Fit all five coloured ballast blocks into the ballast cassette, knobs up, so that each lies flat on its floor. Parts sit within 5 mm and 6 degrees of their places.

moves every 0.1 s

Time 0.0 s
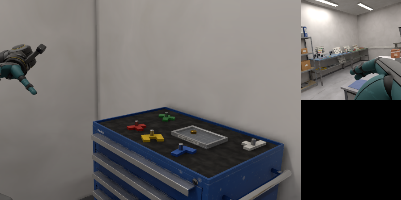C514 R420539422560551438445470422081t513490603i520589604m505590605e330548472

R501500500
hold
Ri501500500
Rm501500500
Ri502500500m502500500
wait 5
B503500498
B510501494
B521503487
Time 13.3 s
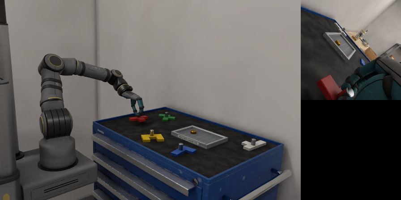C514 R488597575521595479568470433009t513529604i519550605m505550605e399543552

R501481499
R501488499
hold
hold
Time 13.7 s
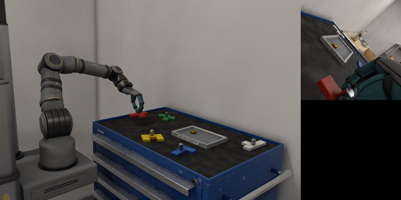C514 R488593575521595479568470433009t513529604i519550605m505550605e399542551

hold
R506498494500494500500
R512497489500487500500e498486483
R518497482500481500500e498480474
R521497480501478500500
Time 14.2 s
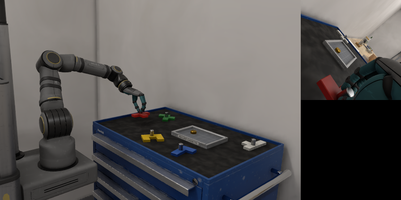C514 R491593572523595481576470442009t513529604i519550605m505550605e399539547

R523498479501476500500
R523499479501476500500
R523500478500476500500
R522500478500476501500
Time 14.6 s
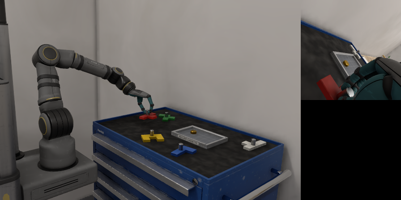C514 R500592565527596489589471465009t513529604i519550605m505550605e399532536

R523499479500476501500
R523499479500476501500
R523500479500476500500t500517494i499492497m500493497
R523500479500475500500
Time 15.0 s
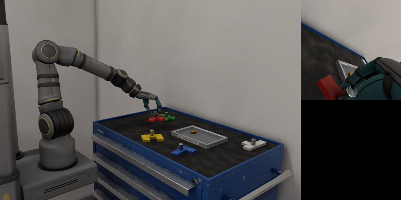C514 R507592559528596497596472492008t513529604i520550605m505550605e403527526

R523500479501475500500
R522500480501476501500
R519501482500480500500
R516501485500484500500
